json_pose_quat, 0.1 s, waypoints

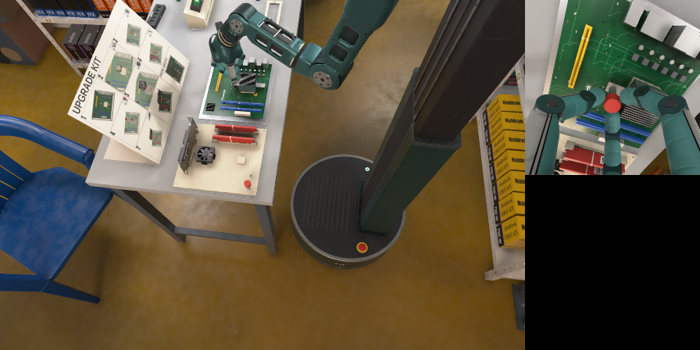R 469 -137 68, 1 0 -100, -100 8 -1, 21, tips 0 -19 152, 16 9 152, -17 10 152. Base. Camera 158 593 968, 15 -39 -91, -98 -18 -9
{"arm": {"position": [0.469, -0.137, 0.068], "rotation": [0.002, -0.677, 0.736, -0.003], "gripper": 0.021, "thumb": [0.000, -0.019, 0.152], "index": [0.016, 0.009, 0.152], "middle": [-0.017, 0.010, 0.152]}, "base": [0.000, 0.000, 0.000]}

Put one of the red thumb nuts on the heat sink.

{"arm": {"position": [0.470, -0.137, 0.068], "rotation": [0.001, -0.711, 0.703, 0.000], "gripper": 0.025, "thumb": [0.000, -0.021, 0.152], "index": [0.017, 0.010, 0.152], "middle": [-0.018, 0.011, 0.152]}}
